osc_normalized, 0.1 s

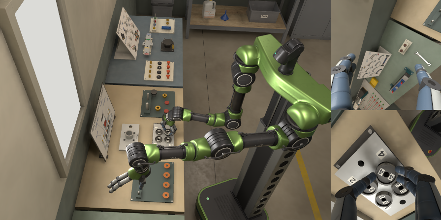R 415 -408 901, -4 1 -100, -52 85 2, 40, tips 0 -29 144, 12 28 146, -12 28 146. L 845 160 1351, 49 -4 -87, -87 -1 -49, 126, tips 0 75 145, 12 -74 147, -12 -74 147. Base. Camera 972 828 2561, -27 -63 -73, -93 35 4

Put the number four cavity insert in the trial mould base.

[-0.001, 0.000, 0.007, 0.013, 0.001, -0.070, 0.59, 0.000, 0.000, 0.000, 0.000, 0.000, 0.000, 0.000, 0.000, 0.000, 0.000, 0.000, 0.000, 0.000, 0.000, 0.000, -1.00, 0.000, 0.000, 0.000, 0.000, 0.000, 0.000, 0.000, 0.000, 0.000, 0.000, 0.000, 0.000]
